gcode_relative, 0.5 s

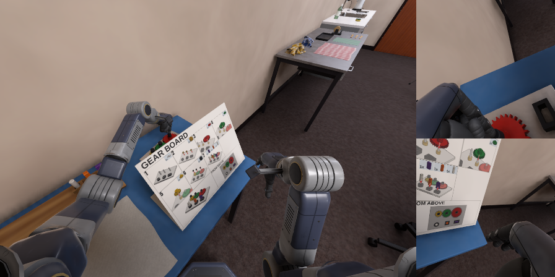R 386 -182 1010, 0 0 -100, 100 0 0, 96, tips 15 -12 123, 21 106 124, 4 106 125, -13 107 122, -28 104 102. L 699 202 922, 1 0 -100, -94 34 -1, 0, tips 21 -44 80, 17 -47 124, 6 -44 75, -10 -40 66, -22 -38 59. Base. Head 0 46. Camera 111 0 1477, 70 0 -72, 0 -100 0

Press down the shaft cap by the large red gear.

T1 G91 G1 X-0.3 Y0.1 Z0.1
T2 G91 G1 X-2.1 Y-0.4 Z20.4 A-0.2 B-0.2 C4.7 S0.0
T2 M100 (index) 1.0 9.1 -1.2
